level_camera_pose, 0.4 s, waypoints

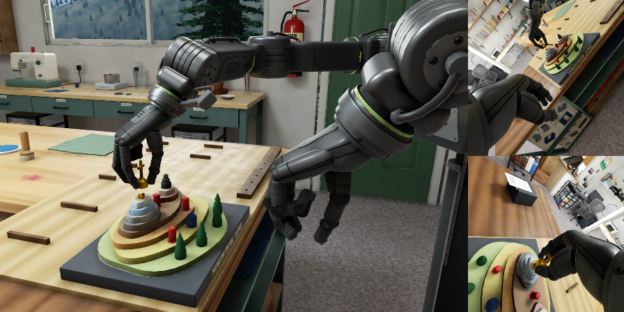R -147 219 577, 0 100 1, -88 1 -47, 13, tips 14 25 105, 21 49 106, 5 50 106, -8 34 51, -18 34 46. L 75 183 345, 0 100 0, 86 0 -51, 15, tips 13 -25 105, 20 -54 105, 6 -53 106, -8 -34 56, -18 -33 50. Base. Camera 366, 0 30 96, 100 -1 0
R463555394500600501412501453013t500500500i500500500m500500500r500500500l500500500 L519546336500600500586500449015t500500500i500500500m500500500r500500500l500500500 B500500500

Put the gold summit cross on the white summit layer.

R463555394500600500412500453000t501506499i499497499m500498499 Li500501500
